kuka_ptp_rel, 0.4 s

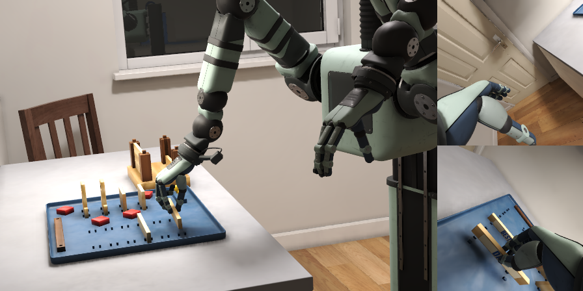R joints 138 -8 -6 130 2 28 20, 458 -241 53, 1 0 -100, 96 -27 1, 5, tips 12 29 105, 18 47 106, 2 46 106, -8 34 56. L joints 156 -13 -59 121 -56 -13 -14, 437 353 265, 0 0 -100, -100 0 0, 81, tips 13 10 103, 18 -89 104, 3 -89 105, -11 -90 102. Torso joints 682. Base. Camera 1144 1218 554, -48 -85 -22, -86 50 -7

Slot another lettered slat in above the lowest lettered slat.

R: PTP_REL {A1 7.68, A2 10.66, A3 -10.49, A4 -5.62, A5 -7.71, A6 -11.11, A7 -17.27}
R: GRIP(0.0)
L: PTP_REL {A1 -0.09, A2 0.05, A3 0.06, A4 -0.14, A5 0.03, A6 0.01, A7 0.10}
